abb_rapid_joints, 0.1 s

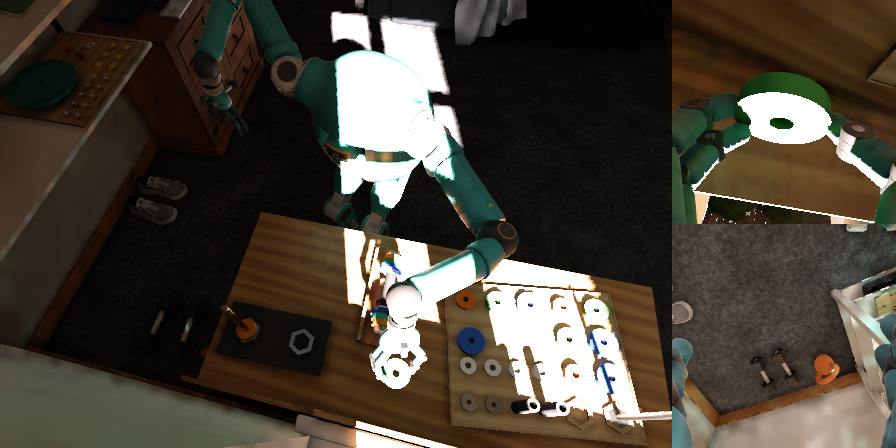R joints 86 147 -76 144 110 -67 -73, 225 -435 190, -1 -1 -100, 0 100 -1, 126, tips 0 -75 146, 12 74 147, -12 74 147. L joints 71 80 -31 92 61 -88 -22, 612 467 206, 41 27 -87, -65 75 -7, 54, tips 0 36 145, 12 -38 147, -12 -32 146. Torso joints 402. Base. Camera 775 450 1181, -37 -30 -88, -56 83 -4
T_ROB_R: MoveAbsJ [86.0,146.7,-75.7,143.6,109.7,-67.2,-72.9], vmax, fine, tool0;
T_ROB_R: g_MoveTo 126.1;
T_ROB_R: Set_thumb [0.0,-74.9,145.6];
T_ROB_R: Set_index [11.5,73.7,146.7];
T_ROB_R: Set_middle [-11.5,73.7,146.7];
T_ROB_L: MoveAbsJ [71.0,79.8,-31.4,92.1,61.1,-87.8,-22.5], vmax, fine, tool0;
T_ROB_L: g_MoveTo 53.8;
T_ROB_L: Set_thumb [0.0,36.2,144.8];
T_ROB_L: Set_index [11.5,-37.8,146.7];
T_ROB_L: Set_middle [-11.5,-31.5,146.3];
Set_torso [402.4];
Set_base [0.0,0.0,0.0];

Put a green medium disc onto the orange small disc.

T_ROB_R: MoveAbsJ [85.9,146.7,-76.0,143.6,109.6,-67.0,-72.9], vmax, fine, tool0;
T_ROB_R: Set_index [11.5,73.6,146.8];
T_ROB_R: Set_middle [-11.5,73.6,146.8];
T_ROB_L: MoveAbsJ [77.7,74.3,-33.8,90.4,59.7,-90.1,-25.9], vmax, fine, tool0;
T_ROB_L: g_MoveTo 38.9;
T_ROB_L: Set_thumb [0.0,10.7,137.9];
T_ROB_L: Set_index [11.5,-12.9,141.5];
T_ROB_L: Set_middle [-11.5,-16.3,142.5];
